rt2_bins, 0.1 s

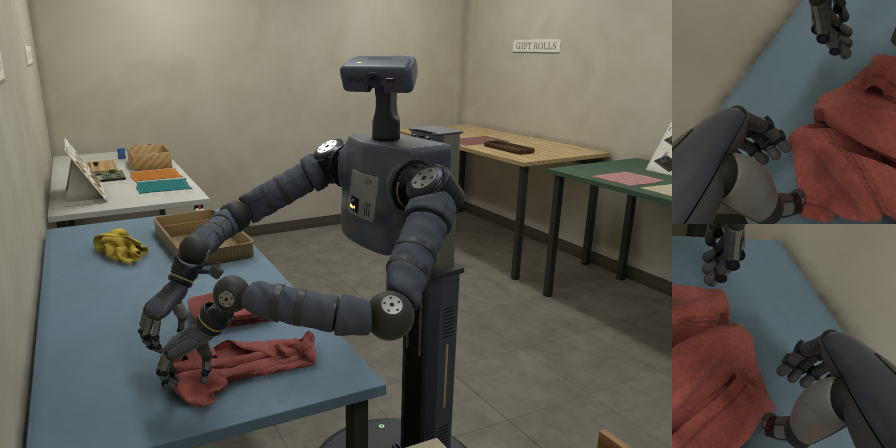R 632 -34 60, -1 0 -100, 94 34 -1, 42, tips 15 19 125, 21 76 125, 4 77 125, -12 78 122, -27 80 110. L 637 139 59, -1 0 -100, -87 49 1, 41, tips 15 -19 124, 21 -75 125, 4 -75 125, -12 -77 122, -28 -78 109. Base. Camera 905 1227 724, -48 -83 -30, -87 50 -1

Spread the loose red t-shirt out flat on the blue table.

0 128 128 120 128 128 128 133 128 128 128 128 128 128 128 128 128 128 128 128 128 128 128 128 128 120 128 128 128 143 128 128 128 128 128 128 128 128 128 128 128 128 128 128 128 128 128 128
